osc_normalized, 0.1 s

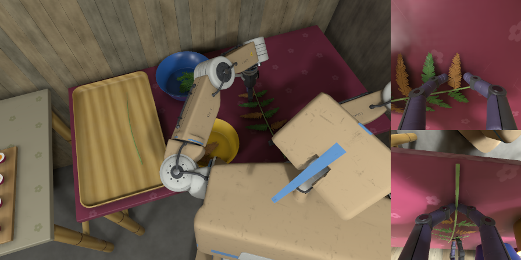R 339 7 17, 35 23 -91, -54 84 0, 0, tips 0 -7 146, 0 9 146. L 534 141 18, 0 -10 -99, 97 25 -2, 28, tips 0 23 146, 0 -22 147. Base. Camera -167 151 949, 46 16 -88, 23 -97 -6

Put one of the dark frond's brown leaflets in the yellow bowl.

[0.000, 0.000, 0.000, 0.000, 0.000, 0.000, 1.00, 0.000, 0.000, 0.000, 0.000, 0.000, 0.000, -0.003, -0.001, 0.002, 0.000, 0.000, 0.000, 0.70, 0.000, -0.016, 0.000, 0.000, 0.017, 0.000, 0.000, 0.000, 0.000]
